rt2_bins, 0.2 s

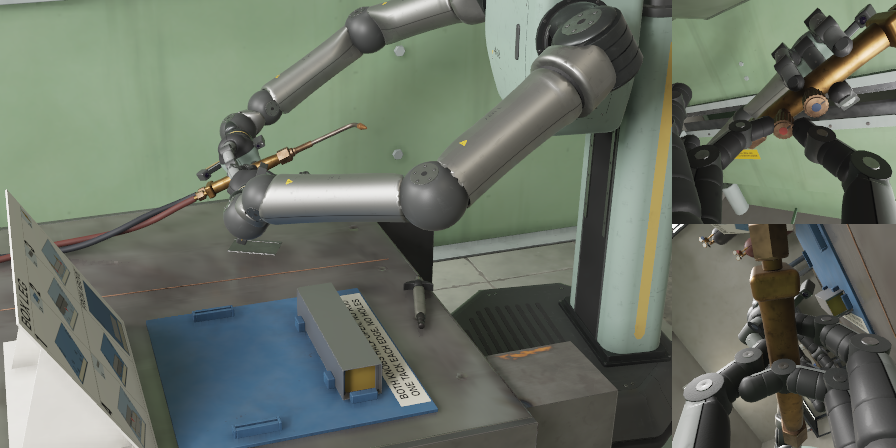R 607 -119 595, 7 100 -3, -46 0 -89, 0, tips 0 -16 147, 23 13 146, 0 -19 106, -23 16 147. L 569 -73 618, -18 -98 -9, 92 -20 34, 12, tips 0 15 143, 23 -78 145, 0 -14 145, -23 -79 144. Base. Camera 697 1677 1330, -14 -90 -42, -99 16 -1

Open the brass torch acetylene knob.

0 128 128 128 128 128 128 255 128 128 128 128 128 128 128 128 128 128 128 128 129 134 128 128 128 128 230 128 134 130 128 128 128 128 117 132 128 128 128 128 128 128
